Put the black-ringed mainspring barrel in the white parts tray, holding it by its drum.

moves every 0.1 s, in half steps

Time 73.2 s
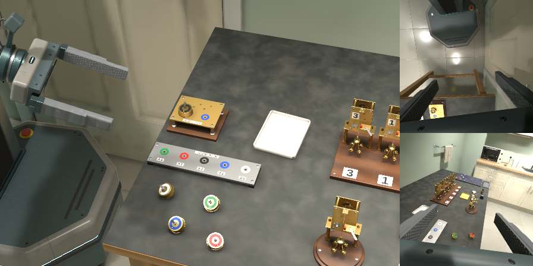C546 R454701468593536488489495401128e319712449 L425701602500600500522500598128e418562647

R497498503500500500460 L497498503
R499500507500500500460
R503504515500500503460
R509514530501500508470
R515528548503500513500
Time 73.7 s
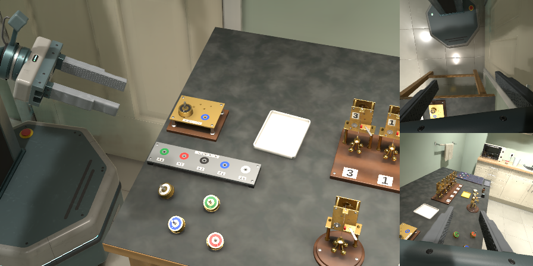C546 R455702470592538488489495401058e321712449 L425701602500600500522500598128e418562647

R521542569503498518500e576526505 L500500503
R526556588503498521500e598542519
R530564599504498527500e618552530
R531568608504498529500e629556541
R532570609504498529500e630556552
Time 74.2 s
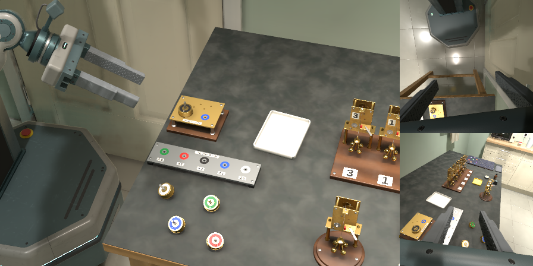C546 R461715489584553489490496401058e341721453 L425701602500600500522500598128e418562647

R531572611504496529500e627554563
R532574609504496529500e621552570
R532574609506496531500e614546575
R532576606506498531500e607542580
R533578605504498529500e598536583
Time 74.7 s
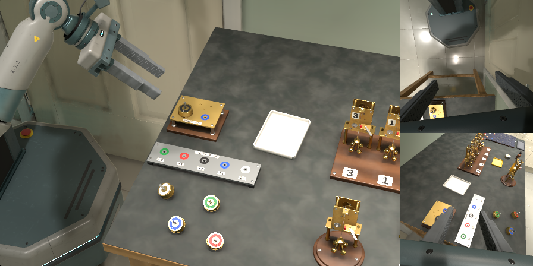C546 R467730508572569493492498400058e366731468 L425701602500600500522500598128e418562647

R531582601504498529500e586534584
R531584598504498529500
R527580584504498527500
R524574569505498522500
R519562546503498518500
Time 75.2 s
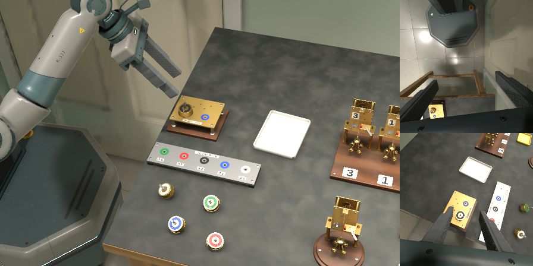C546 R474749528556583496494499400058e381737483 L425701602500600500522500598128e418562647

R511546527503498513500
R504528514e506508518
R501512506
hold
hold
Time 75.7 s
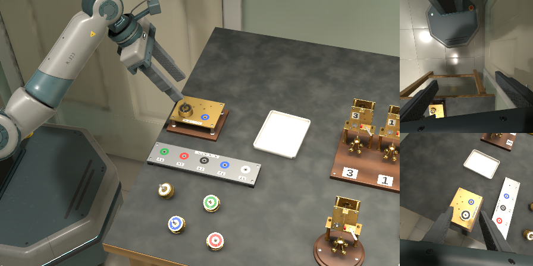C546 R476754531552585497495500400058e383739487 L425701602500600500522500598128e418562647

hold
hold
R499498502
hold
R497496503
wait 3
R503506500
R506516499
R513538497
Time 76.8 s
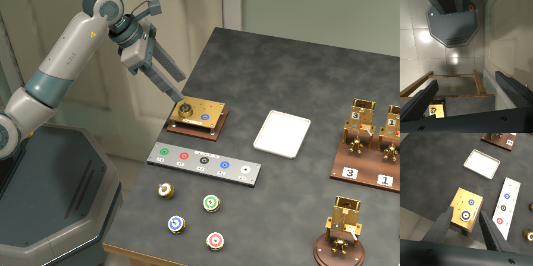C546 R476755531552585497495500400058e382739487 L425701602500600500522500598128e418562647

R515554497500502500500
R515562497
R511560499e481514510
R506548499500500500500e482512509
R502534501e486510507
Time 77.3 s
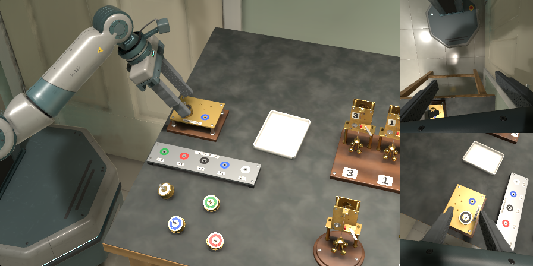C546 R479767530552585497494500400058e379741488 L425701602500600500522500598128e418562647

hold
R499508502
R499502502
R499500502500500500460
R499498502500500500460
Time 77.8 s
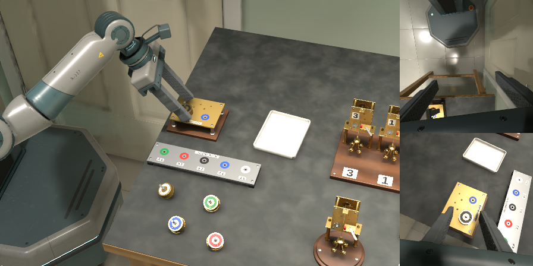C546 R479769530552585497494500400050e378742489 L425701602500600500522500598128e418562647

R499498502500500500460
R499496502500500500490
R499496502500500500490
R499496502500500500490
hold
hold
R499498502
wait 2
R499490502
R499482502
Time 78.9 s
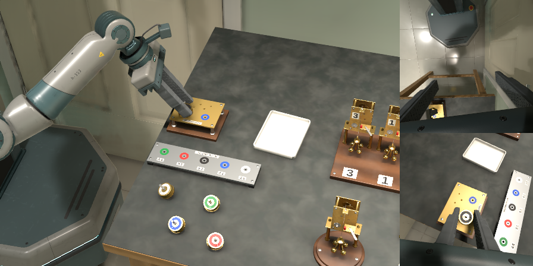C546 R479769530552586497494500400031e378742489 L425701602500600500522500598128e418562647

R500470500
R506460499
R531454494
R559454489e558474508
R589462480500502500500e571468514
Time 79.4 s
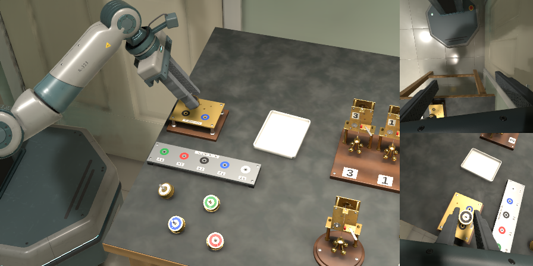C546 R483762529552585497494500400031e384739488 L425701602500600500522500598128e418562647

R608472475e579464521
R618480473e580460522
R622488471501504498500e581456525
R623494469e578454528
R623502469500504497500e577452532
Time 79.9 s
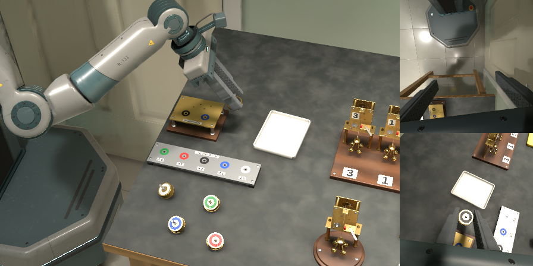C546 R511759522551586496492501400031e401730493 L425701602500600500522500598128e418561647

R622510471e576452537
R617518471e575452541
R600528476498502499500
R579534482
R551532488
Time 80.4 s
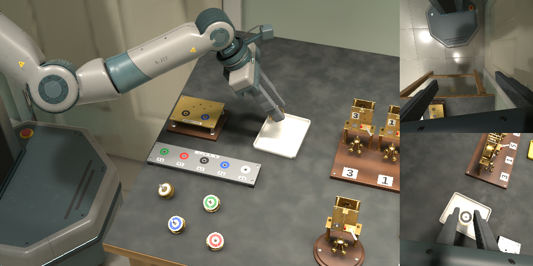C546 R532764517551586496490501400031e415720501 L426701602500600500522500598128e417561647

R526528493500502497500
hold
R501508498
R498502499
hold
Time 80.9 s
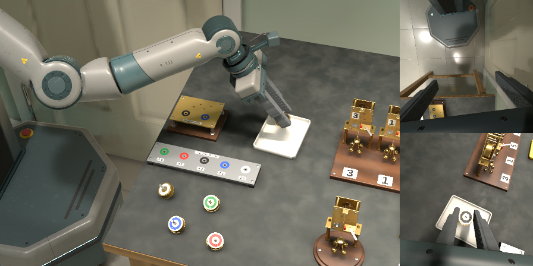C546 R535767516552585495490501401031e417720503 L425701602500600500522500598128e417561647

hold
hold
R497506500
R497516500
R497532500
R496542502498500499500
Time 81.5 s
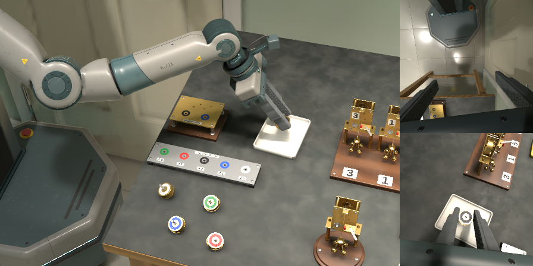C546 R535770516552586495490501401031e417720503 L425701602500600500522500598128e417561647

R496540502
R497530500
R499514502
hold
hold
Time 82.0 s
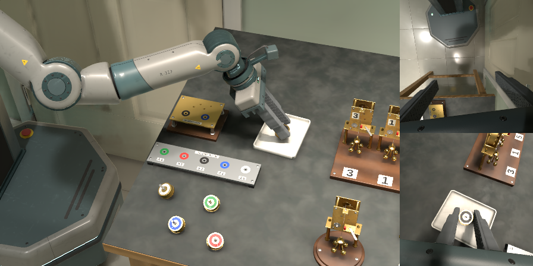C546 R535776516552585495490500401031e416722504 L425701602500600500522500598128e417561647

hold
R499498502500500500527
hold
hold
hold
R497492500
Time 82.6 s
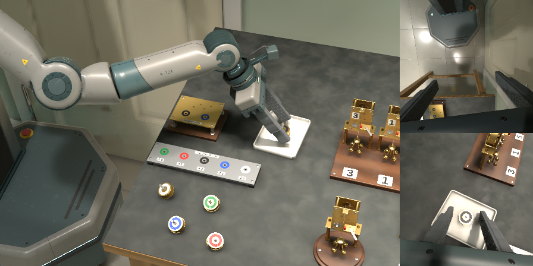C546 R535776516552585495490500401058e416722505 L425701602500600500522500598128e418561647

R496482502
R494464501
R489440501
R480414502500500500540
R469394503500500500540e500486474
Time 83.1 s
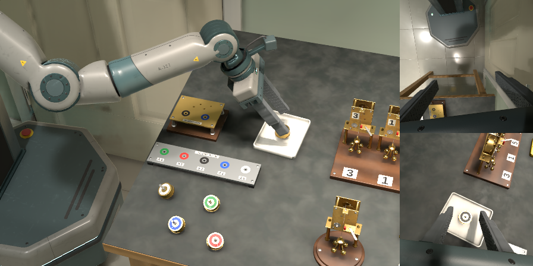C546 R533768516552585495490500401072e415721502 L425701602500600500522500598128e418561647

R462388505500500500540e497486475
R458396504500500500530e497488475
R461416504e499488479
R471440504e501490486
R480464502e504492493
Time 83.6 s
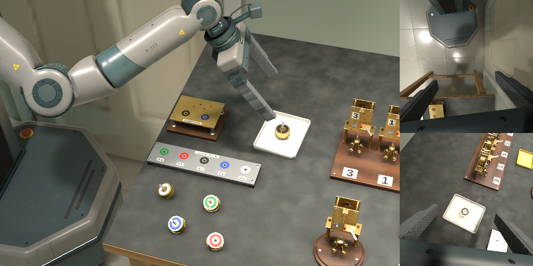C546 R526749517553585495490500401128e414719496 L425701602500600500522500598128e418561647

R490482502
R493492502
hold
hold
hold
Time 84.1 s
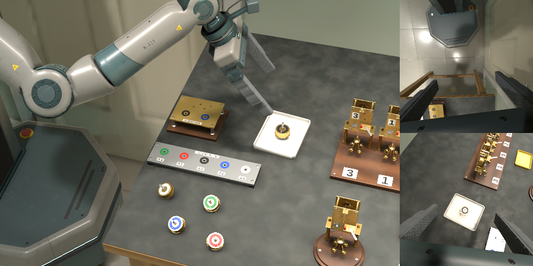C546 R525747517552585495490500401128e414719496 L425701602500600500522500598128e418561647

hold
hold
hold
hold
hold
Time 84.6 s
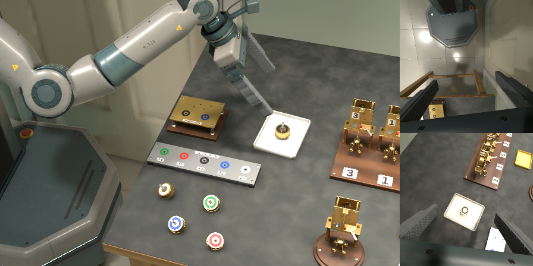C546 R525747517552585495490500401128e414719496 L425701602500600500522500598128e418561647

hold
hold
hold
hold
hold
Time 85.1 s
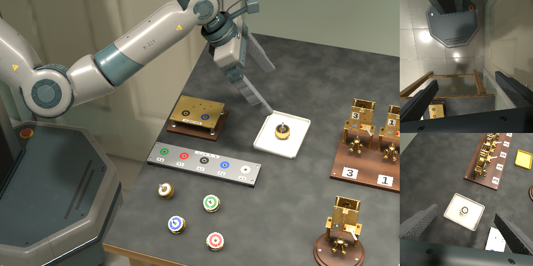C546 R525747517552585495490500401128e414719496 L425701602500600500522500598128e418561647

done
